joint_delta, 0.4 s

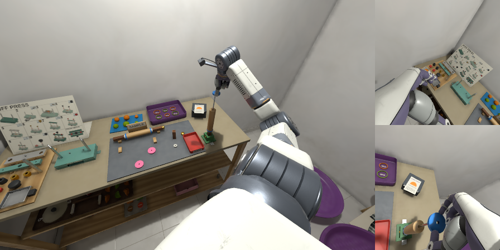R joints 2 67 32 98 42 -104 49, 415 -650 357, -1 10 -100, 44 -89 -9, 23, tips 16 21 107, 17 72 107, 6 45 63, -10 43 56, -22 42 51. L joints 33 52 4 123 61 -88 90, 540 297 466, 39 -71 -58, -79 -59 18, 96, tips 15 12 123, 21 -106 124, 4 -106 125, -13 -107 122, -28 -104 102. Torso joints 806. Base. Head -49 42. Camera 105 -62 724, 49 -56 -67, -75 -66 0

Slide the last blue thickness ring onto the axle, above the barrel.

R508495481486508510505485t501504499i501495499m500500500r500500500l500500500 L500500500499500500500500 B500500500
